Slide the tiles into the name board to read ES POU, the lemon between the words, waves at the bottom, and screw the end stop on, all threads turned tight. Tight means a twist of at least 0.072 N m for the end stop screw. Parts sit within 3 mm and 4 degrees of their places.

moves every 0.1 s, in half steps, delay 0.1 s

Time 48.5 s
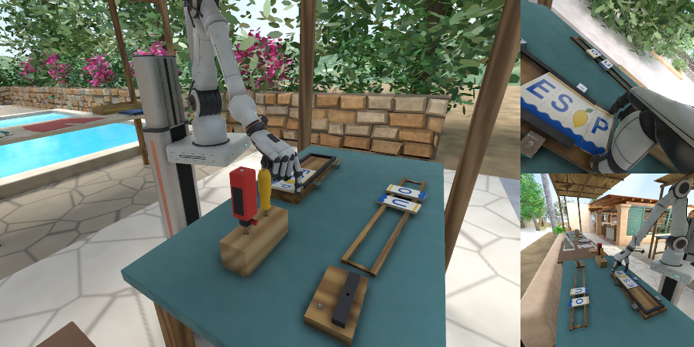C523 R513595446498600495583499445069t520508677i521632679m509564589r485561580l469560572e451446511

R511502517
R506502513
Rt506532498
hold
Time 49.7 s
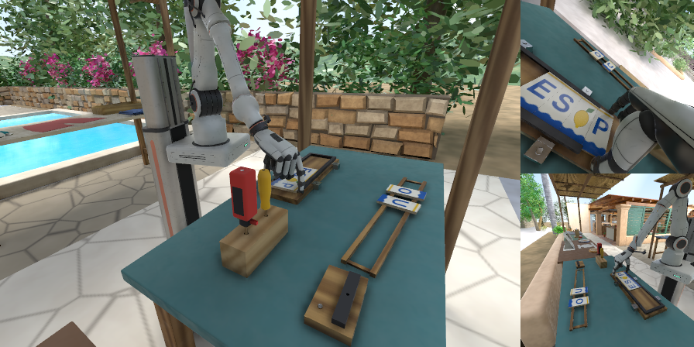C523 R515595448498600495583499445073t517505676i520635678m509564589r485561580l469560572e451446512

Rt504483500i501511499m500499508r500500505l501497507
Rt505479498i501511498m500499508r500498505l500498505
Rt502489498m500500509r500497509l501498507
Rt500496499m500500508l501499506
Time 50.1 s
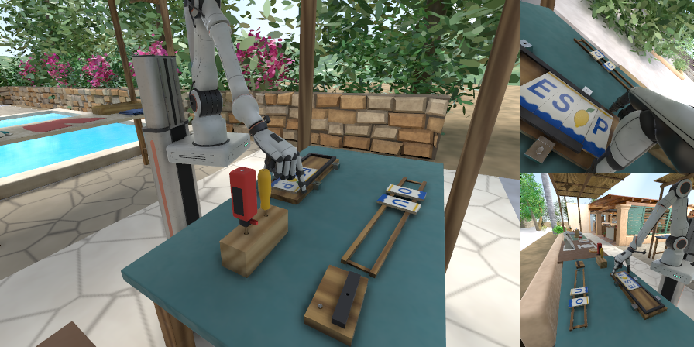C523 R515595448498600495583499445100t522484675i521647677m509562598r486559586l469557578e451446512

Rm500499507r500501505
Rr500500503
Rr500500503l501499502
Rm500500501r500499502
R500498500
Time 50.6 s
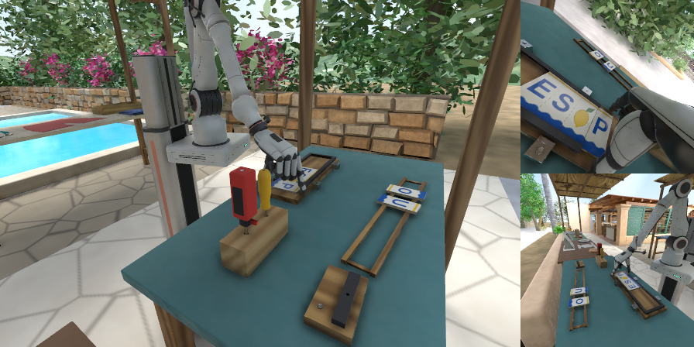C523 R515595448498600495583499445099t521484675i521646677m509561605r486558593l470555585e451446512

R500496500
R500492500
R500486500
R498482501
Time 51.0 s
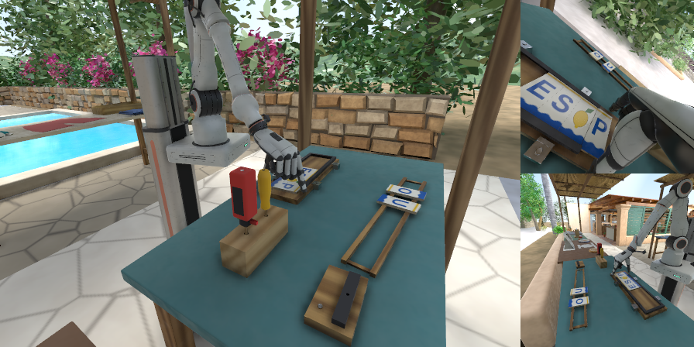C523 R515594448498600495583499445099t521484675i521646677m509562605r486558593l470555585e450445513

R507476500500498500500
R524474501498492501500
R552474499498486504500
R582482497497478507500
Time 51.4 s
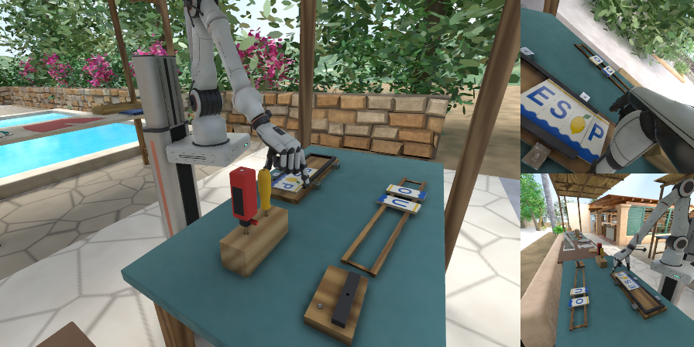C523 R520588448497600494586499450099t521484675i521646677m509562605r486558593l470555585e450445516

R602490496497470507500
R607498495494468506500
R607496495495472503500
R609494496497476502500
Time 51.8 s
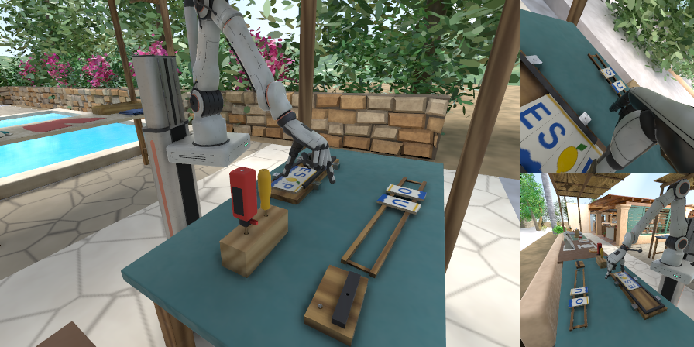C523 R543588446494599489595503470099t521484675i521646677m509562605r486558593l470555585e461449508

R608492494496480501500
R610494493497486499500
R609492491
R609492491502504496500
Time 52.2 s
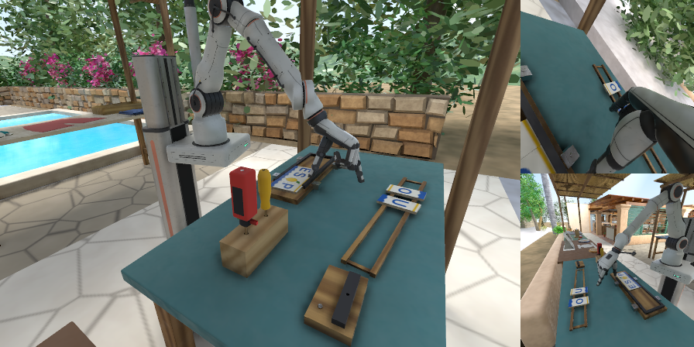C523 R566588444493599487598504480099t521484675i521646677m509562605r486558593l470555585e474455502

R607490492502512496500
R598492493504518495500
R590492492505522492500
R584492490505524492500
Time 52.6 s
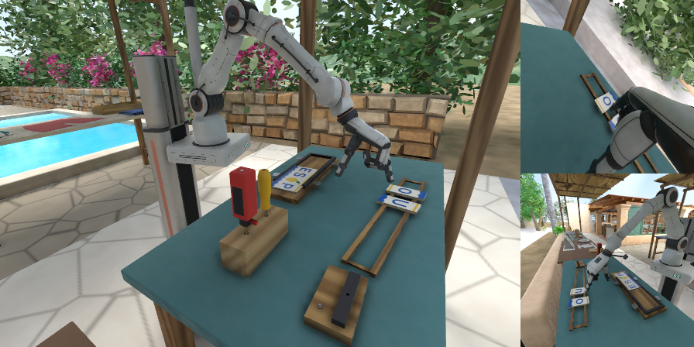C523 R588586442494599491595503469099t521484675i521646677m509562605r486558593l470555585e487463499

R584492490505528492500
R587496491505532492500
R596498490505536490500
R589504490505534490500
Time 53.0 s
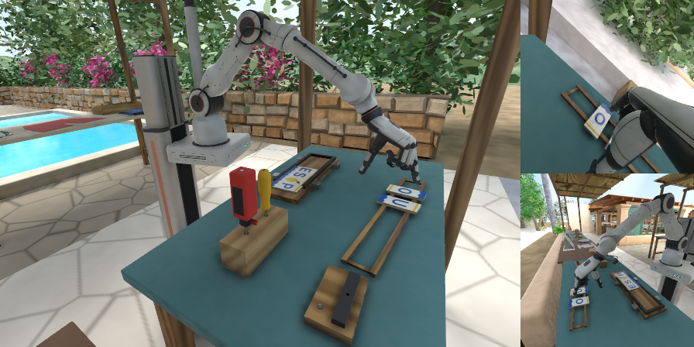C523 R608586440497600498585501448099t521484675i521646677m509562605r486558593l470555585e498473498

R568514491502526492500
R541516493500516493500
R514508496499508496500
hold
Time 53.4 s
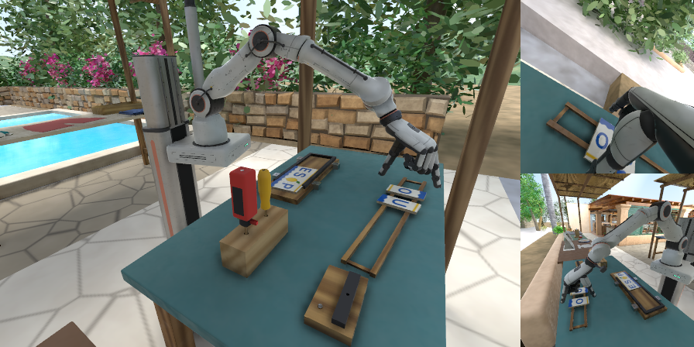C523 R619588439500600500578500437099t521484675i521646677m509562605r486558593l470555585e505481497

hold
R498500501
R498514501t500505501i500494501
R496534501499498498500t500510502
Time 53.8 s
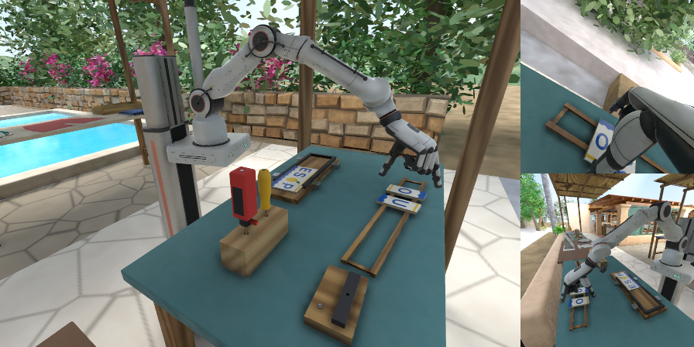C523 R619589439501600499577499437096t521485675i521644678m509562605r486558593l470555585e505481497

R496546501
R497540499t500502501i500504499
R499524498t500507501i500499500m500500498r500500499l500501498
Rt500501500i500506498m500501500r500500501l500501500
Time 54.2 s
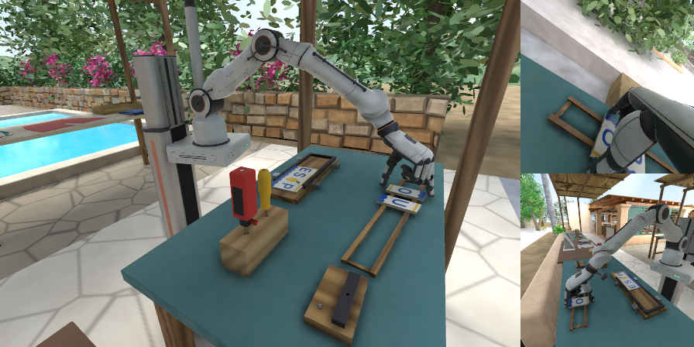C523 R619598439501600499578499437085t521493677i521635680m509562605r486558593l470555585e507484496

R498498501t500504501i500501500m500500499r500499500l500500499
Rt500514502i500490501m500500497r500500497l501500497
R498498501t501528503i501476502m500500495r500500496
Rt501528502i501474502m500500495r500500496l501501496
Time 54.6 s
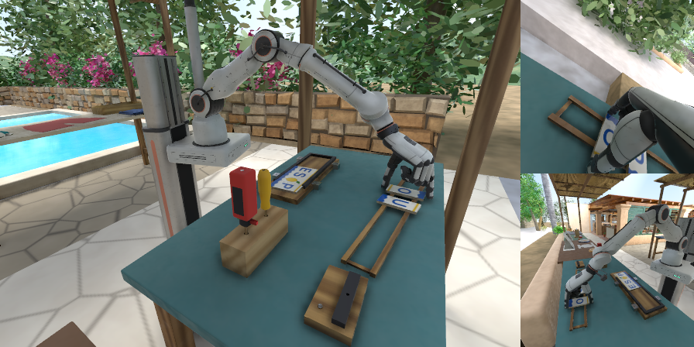C523 R619598439501600499578498437072t521502679i522629681m509562602r486557591l470556582e507484496

Rm500500495r500500496l501501496
R497496499i501478501m500500496r500500496
R497494499t500523501m500500496r500501496l501501497
Rm500500496r500501496l500501497
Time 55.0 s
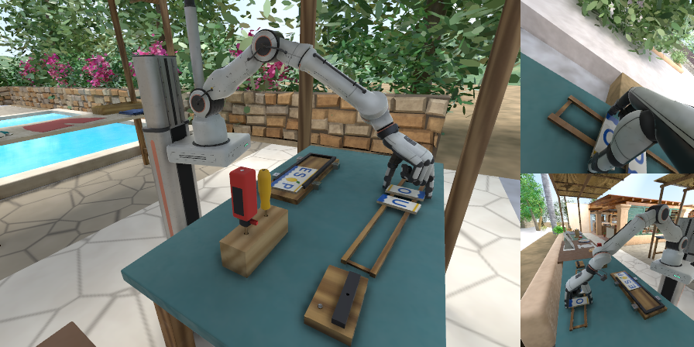C523 R619598439501600499578498437071t522503679i522628681m509562596r486557586l470557577e507484496

Ri501479501m500500496r500501496l500501497
Rm500500496r500501496l500501497
Rm500501496l500501497
Rt501523501i501477501r499502498
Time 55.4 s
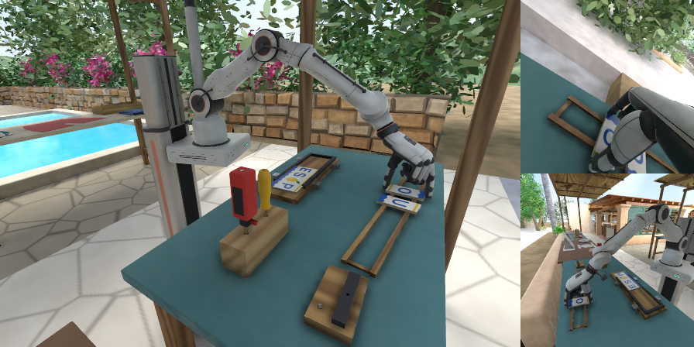C523 R619598439501600499578498437071t521503679i522629681m509562591r486558581l469558574e507484496

R497494499
R496478501
R491460501500506500500t501524501m500501499r500502499l500501500
R473454499500522500500
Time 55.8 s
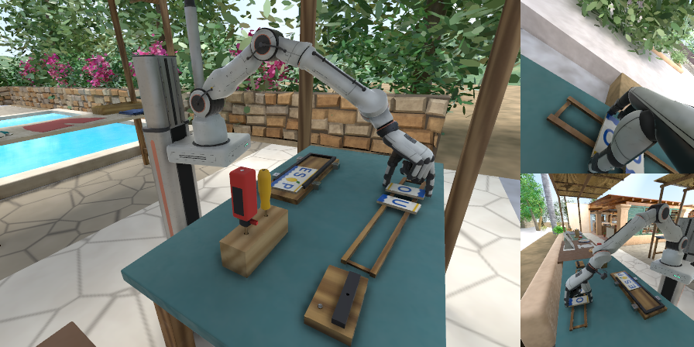C523 R618594439502600499577498436072t521503679i522628681m509563589r486560580l469559573e505482497

R451460498500536500500
R438464497500546500500
R428476496500556500500
R419490496502562499500
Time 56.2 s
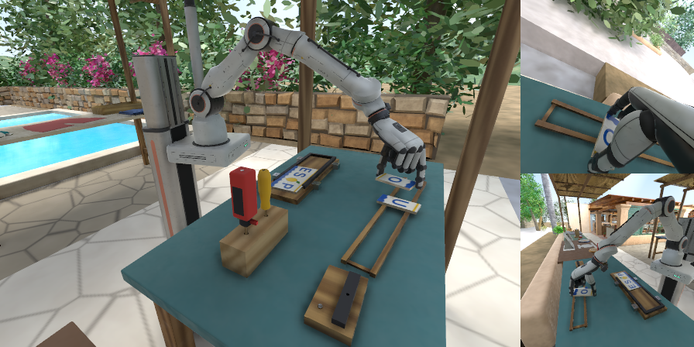C523 R606587438503600500552498414072t521503679i522628681m509564589r486561580l469560572e500473501

R410496497502568499500
R402498497500574500500
R398500497498578501500
R397500496500580500500
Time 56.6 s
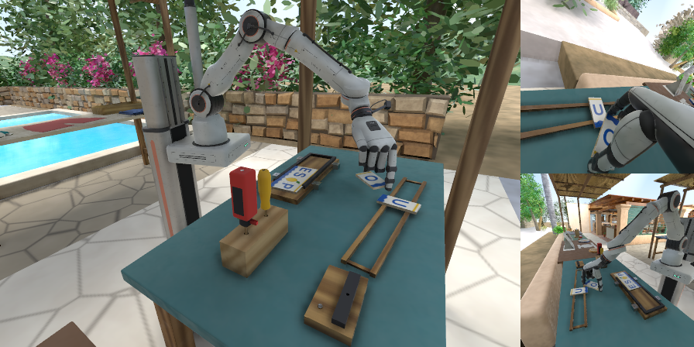C523 R586586437506600498500498400072t521503679i522628681m509564589r486561580l469560572e496467505

R398500497500580500500
R398500497501580502500
R396500498499580503500
R398500497499578503500
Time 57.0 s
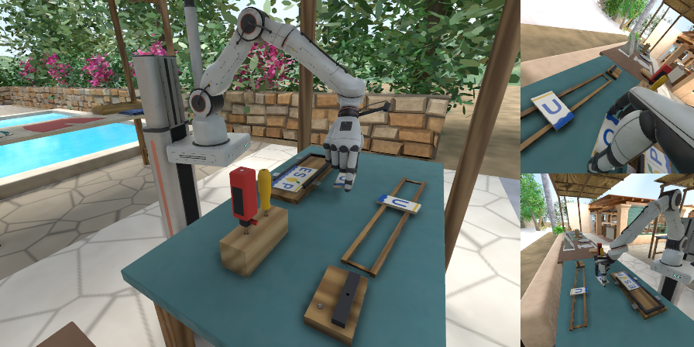C523 R564586436507600494444499417072t521503679i522628681m509564589r486561580l469560572e494466505

R398502497498578501500
R398502497498580501500
R395500497499582503500
R398500497499580503500
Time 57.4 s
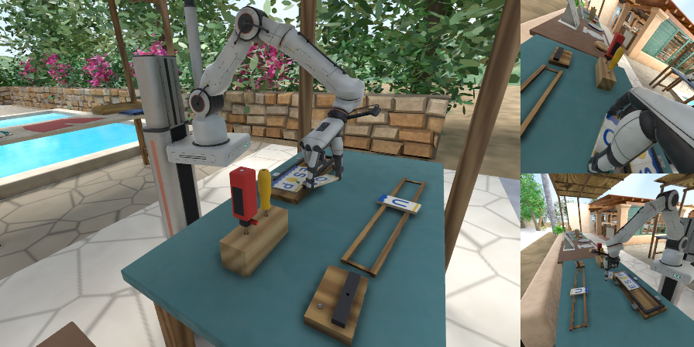C523 R543586435503599489407499462072t521503679i522628681m509564589r486561580l469560572e493467500

R400500496499580503500
R400502496499580503500
R400504496499580503500
R401506498499578503500
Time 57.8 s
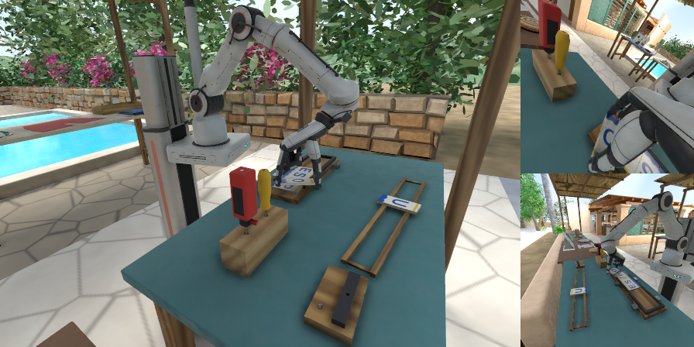C523 R521587434496599487402499521072t521503679i522628681m509564589r486561580l469560572e488467492

R419516496499564503500
R441530498499546503500
R467528500501526502500
hold
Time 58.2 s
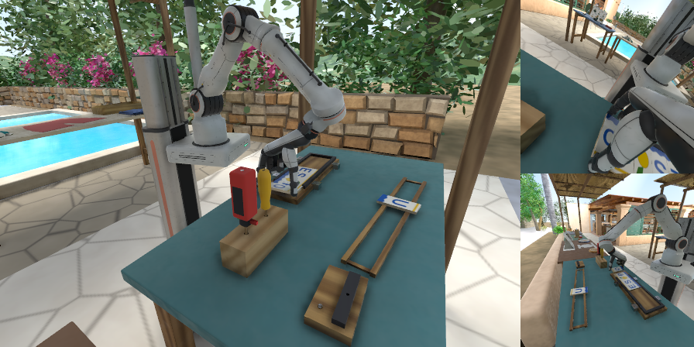C523 R508592434491599489416499554072t521503679i522628681m509564589r486561580l469560572e484468486

hold
hold
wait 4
R498500504
hold
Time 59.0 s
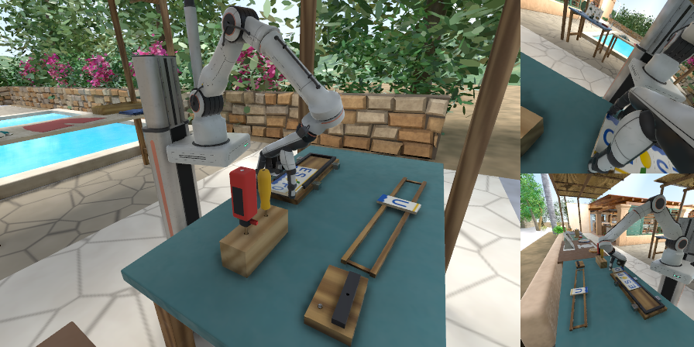C523 R508592434491599489416498554072t521503679i522628681m509564589r486561580l469560572e484469485

R498498501
hold
R498498501t502524501i500477501
R501504502499502498500
R507508510
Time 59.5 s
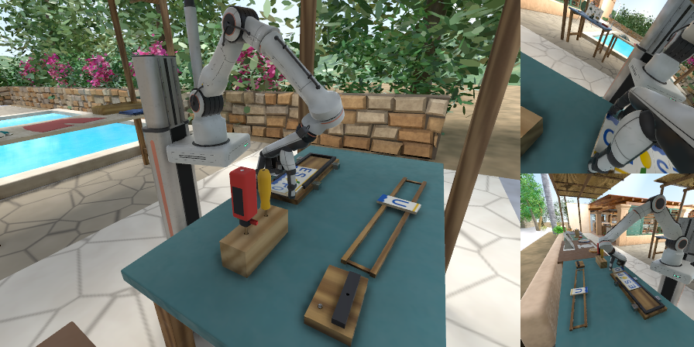C523 R508592434491599489416499554072t522503679i521628681m509564589r486561580l469560572e484469485

R515506526501502497500
R522502541
R527498545
R526500543
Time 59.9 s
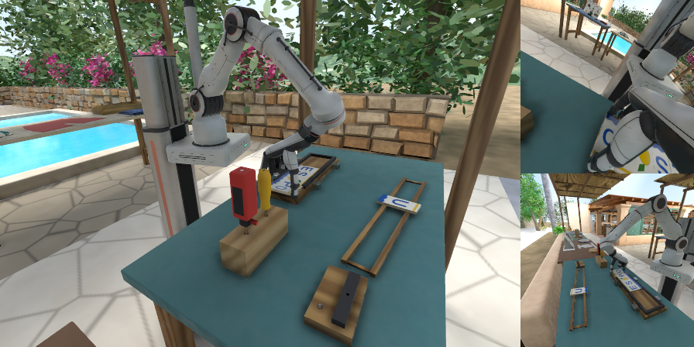C523 R512594441492599489417500555072t524503679i522628681m509564589r486561580l469560572e486468488

R518504531t499524501i501477501
R511506521
R509502518
R508498516
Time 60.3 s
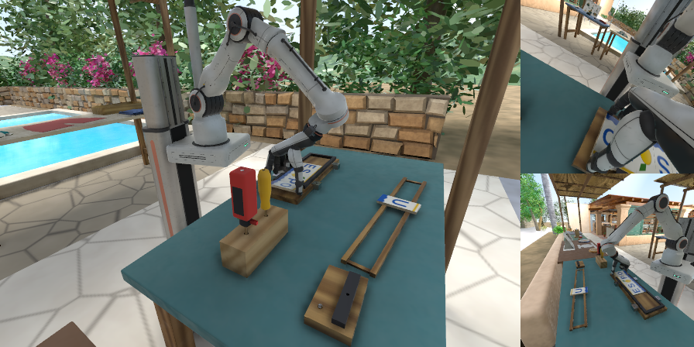C523 R516595446492599489417499555072t523503679i522628681m509564589r486561580l469560572e488468490

hold
Rt498524501
R498498501
hold
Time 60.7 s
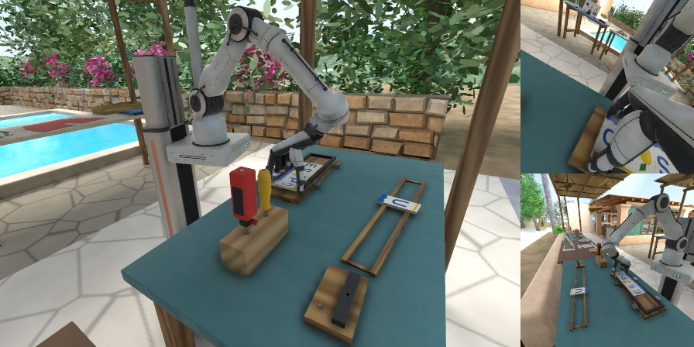C523 R516595447492599489417500555072t523503679i522628681m509564589r486561580l469560572e488468490

Rt499514501i501486501
Rt500502500i500498500
Rt500499500i500501500
Rt500499500i500501500
Rt500498500i500501500
Rt500498500i500502500
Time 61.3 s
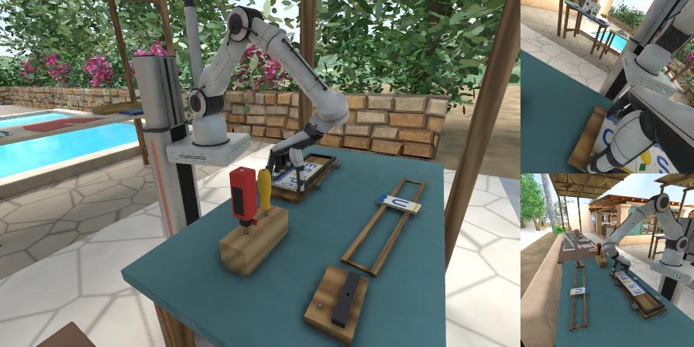C523 R516595447492599489417500555076t523500679i522631681m509564589r486561580l469560572e488468490

Rt500491498i500509498m500499505r500498503l501498503
Rt499489497i500512497m500498510r500496505l500498504
Rt499489497i500512497m500498512r500495506l501497508
Rt499492498i500508498m500499510r500499508l500499505
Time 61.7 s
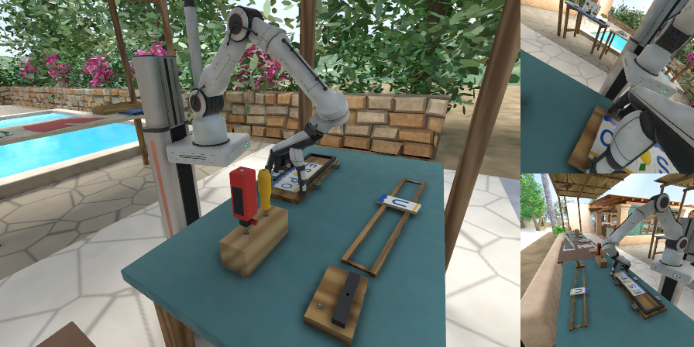C523 R516594447492599489417500555091t522490676i522643678m509562598r486557585l469557577e488468490

Rt499495499i500505499m500500507r500500506l500500504
Rr500501505l500500502
Rt500499500r500500503l501500502
Ri500501500m500500501r500500503l501500502
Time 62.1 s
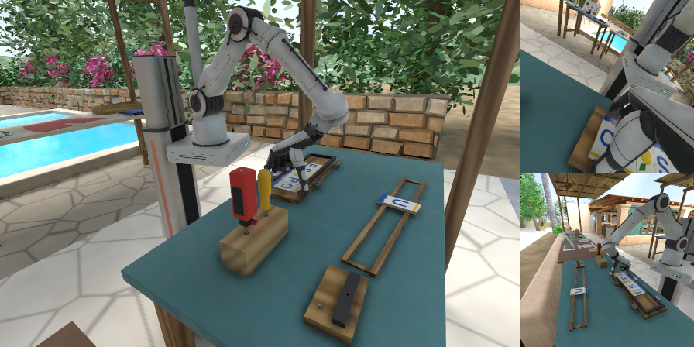C523 R516594447492599489417500555099t521484675i522648676m509562605r486557592l469557582e488468490

Rl501500502
hold
Rl500499501
Rl500499501
hold
R498496501
R498494501
R498492501
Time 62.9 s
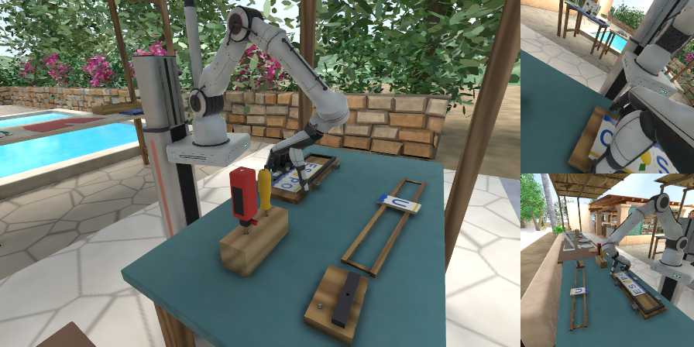C523 R516594447492599489417500555099t522485675i522648676m509562605r486557594l469556584e488468491

R498488501
R498482501
R502476499500494500500
R513472494497478499500
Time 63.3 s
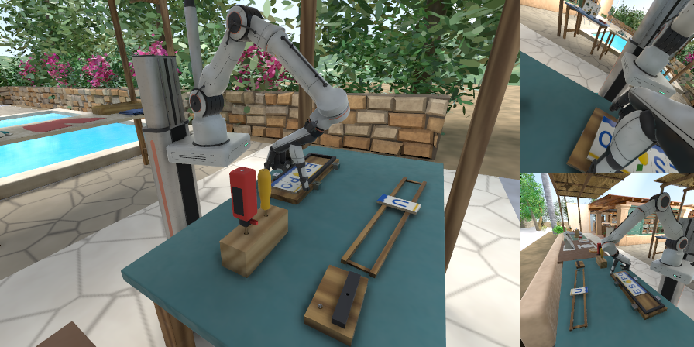C523 R517591447493599489416500554099t522485675i522648676m509562605r486557594l469556584e487466492

R526472485495460496500
R540478477492442495500
R546484472491430494500
R550490470492426491500
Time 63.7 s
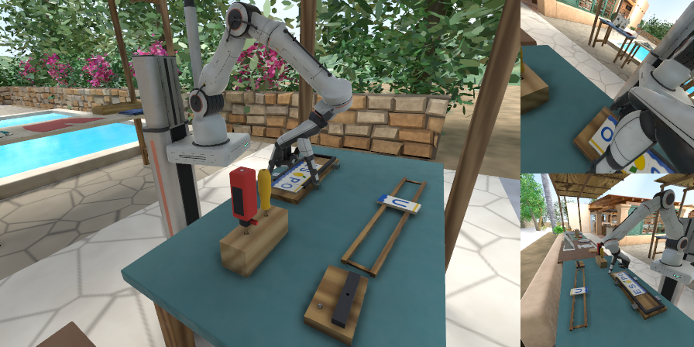C523 R525586442502599484401504516099t522485675i522648676m509562605r486557594l469556584e486463498

R549492468493426490500
R548492467496426491500
R549492466498426489500
R551492464498428489500
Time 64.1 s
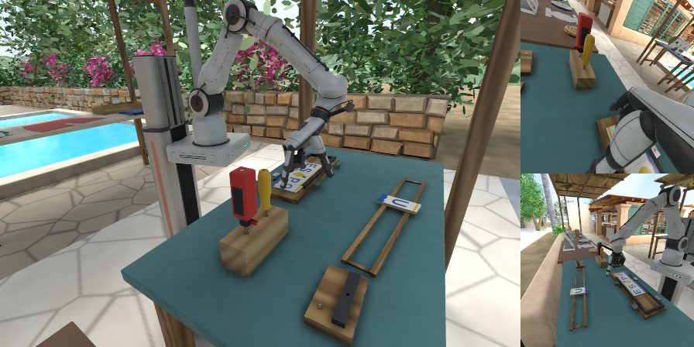C523 R537585435517598487408511462099t522485675i522648676m509562605r486557594l469556584e483459503

R553492463498426489500
R555492464501426490500
R556494466502428492500
R561494465501426494500
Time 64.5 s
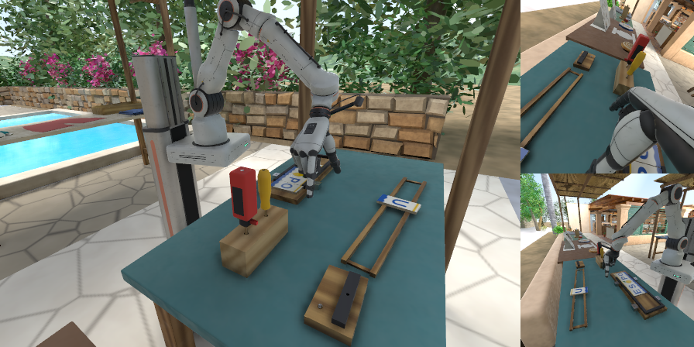C523 R550584428526596501443517420099t522485675i522648676m509562605r486557594l469556584e478457503

R565494467501426497500
R569494470501428497500
R570494471499430498500
R572496475496432501500
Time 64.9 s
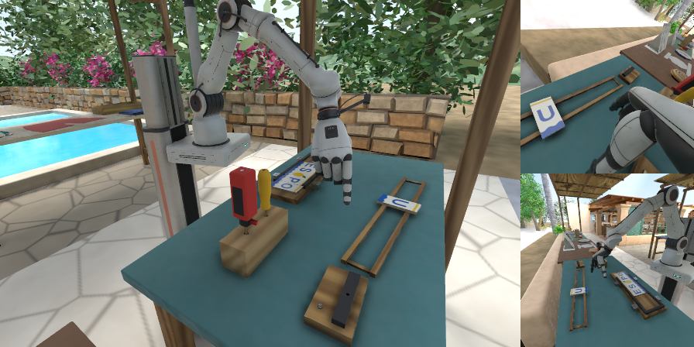C523 R565583422521596516493518402099t522485675i522648676m509562605r486557594l469556584e480459498

R572496479491436501500
R577498483488438500500
R581500485484438501500
R581502488484440501500
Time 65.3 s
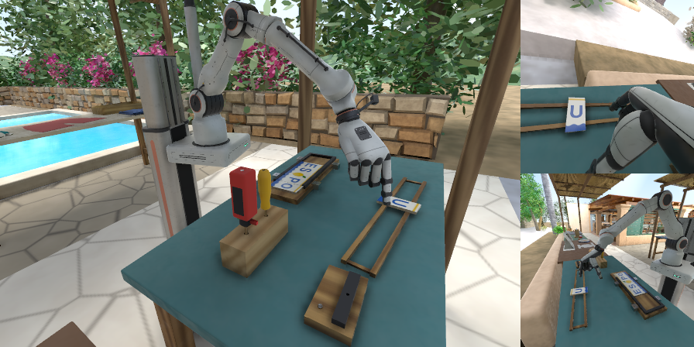C523 R581584418509598516540511409099t522485675i522648676m509562605r486557594l469556584e486466492

R576504491484444498500
R571506492483450496500
R558514493487458494500
R543522496491468494500
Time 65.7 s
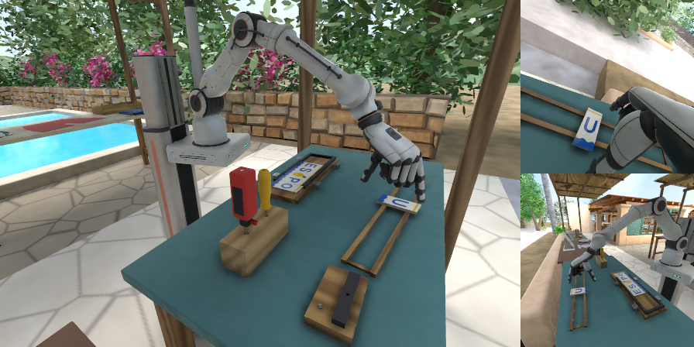C523 R596586416503600507571503430099t522485675i522648676m509562605r486557594l469556584e493474487

R521518496494484494500
R507506500
R499498503499500496500
R498498501
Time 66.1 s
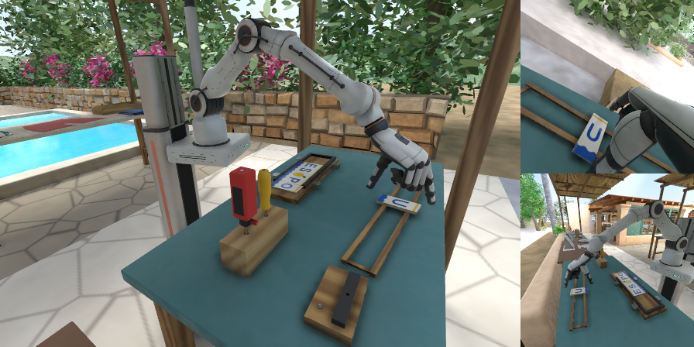C523 R599588415505600504576499435099t522485675i522648676m509562605r486557594l469556584e495477486

hold
R498502501t500502500i500498500
R497520499502504499500t500507501i500493501
R497542499502506499500t500509501i500492501
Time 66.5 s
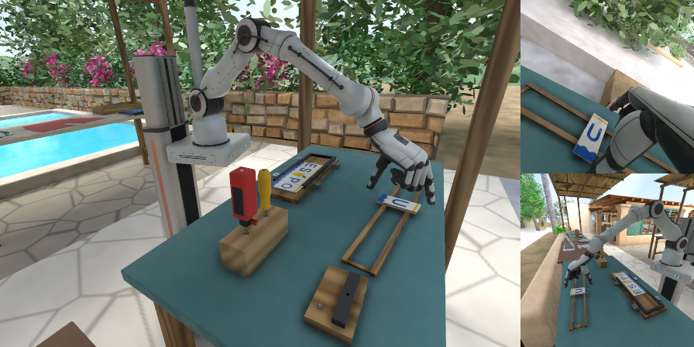C523 R599590415505600505575499434095t522487676i522645677m509562605r486557594l469556584e495477486

R497546499t500510502i500489502m500500499r500500499l501500500
R498536501t499503500i499498500m500500501r500500501
R498516501i499500500m500500501
Rm500500501l500500501
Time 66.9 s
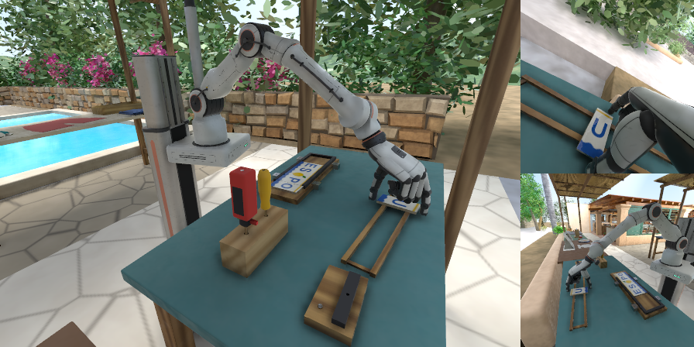C523 R599598415505600505574500433084t521495677i521638678m509562606r486557594l470556584e497481484

Rt500499500i500501500
hold
Rt500503500i500497500r500500499
Rt500509500i500491500
Rt500512500i500487500
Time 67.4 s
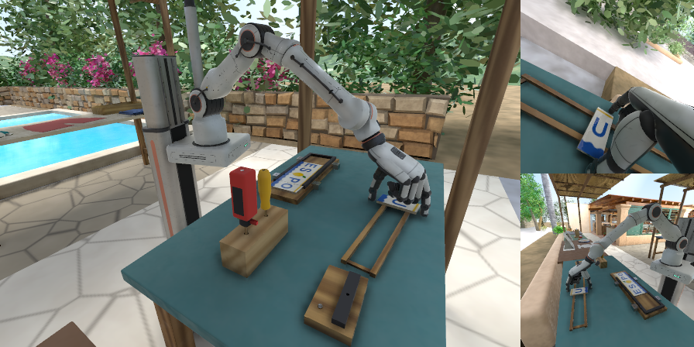C523 R599598415506600505574499433080t521498677i521635678m509562606r486557594l470556585e497481484

Rt500503500i500497500m500500499
Rt501511501i501489501m500500497r500500498l501500498
Rt501524501i501477501m500499495r500500496l501500496
Rt501534499i502467499r500500496
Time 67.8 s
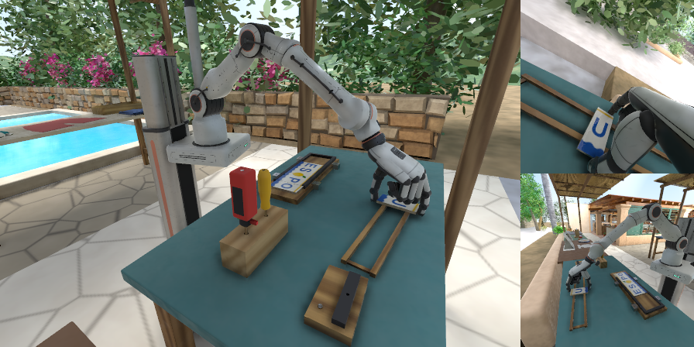C523 R599598415506600505574499433071t521503677i521629678m509562603r486557592l470556583e497481484

R498482501m500500495r500500496l501501496
R494464502t501534499i502467499m500500495r500500496l501501496
R467450507497496499500r500500496
R435448514498492501500m500500496r500501496l500501497
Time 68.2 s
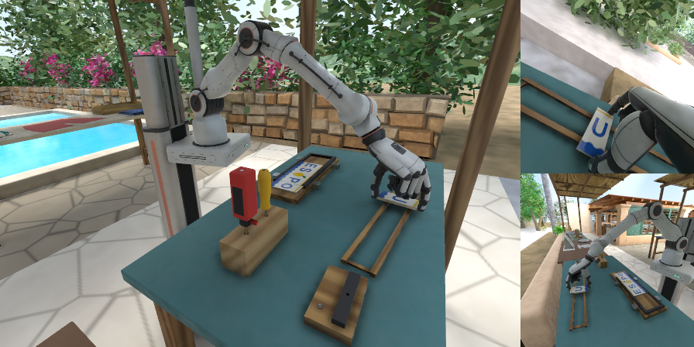C523 R596592415506600504575499434070t521504677i521629678m509561597r486557587l470557578e494476486

R412458519498488501500m500500496r499501496l500501497
R402476521497486502500
R398492523498486504500m500500496r499501496l500501497
R402498521499486503500
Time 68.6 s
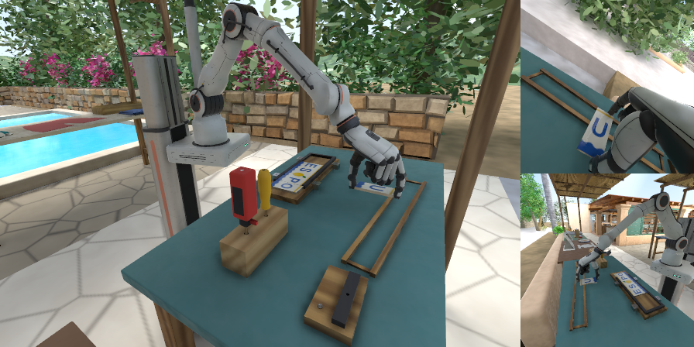C523 R576586419504600501581497441070t521504677i521629678m509561593r486558583l470558575e481463491

R400500519499486503500m500501497r500502498l500501497
R394500521498488504500
R393500522498492504500m500502498r500502499
R391502523499494503500
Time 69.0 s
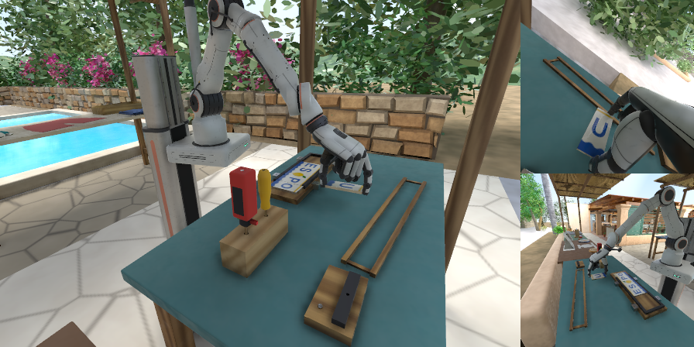C523 R554586424503600498585497448070t521504677i521629678m509563590r486559580l469559572e469455496

R394502524499496503500r499502499
R394502524498498504500
R392502525499502506500
R391504523499504506500
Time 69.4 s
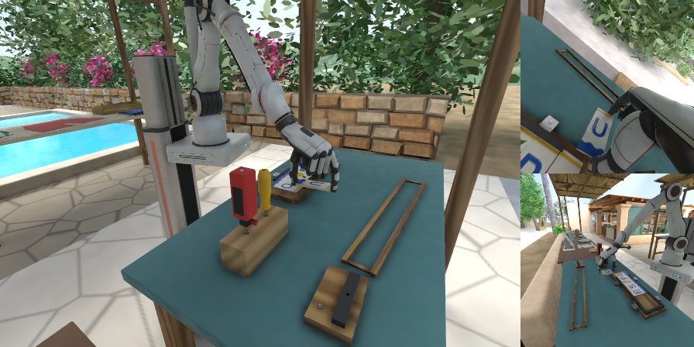C523 R531586428501600496586497449071t521504677i521629678m509564589r485561580l469559572e457449503

R393508522499504506500
R395516523497504507500
R415526520499504506500
R446538512501504504500t503533499
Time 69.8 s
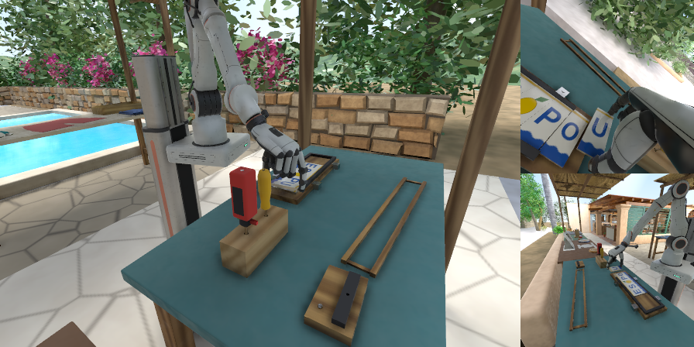C523 R510588433499600494584497446071t521504677i521629678m509564589r485561580l469559572e449446510

R474532505501502504500
R491516504
hold
hold
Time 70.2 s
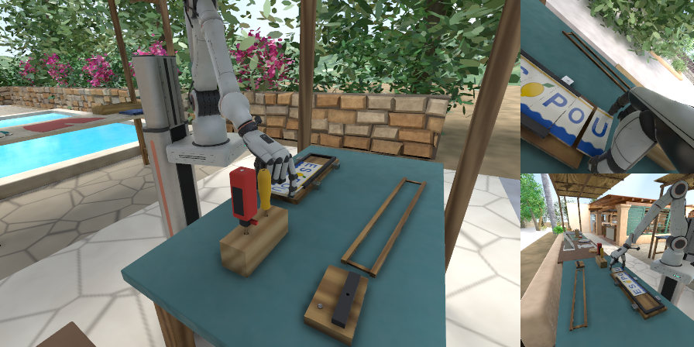C523 R507592434497600494584499445071t522504677i521628678m509564589r485561580l469559572e450447508

R500500500
hold
hold
R501506504503498501500
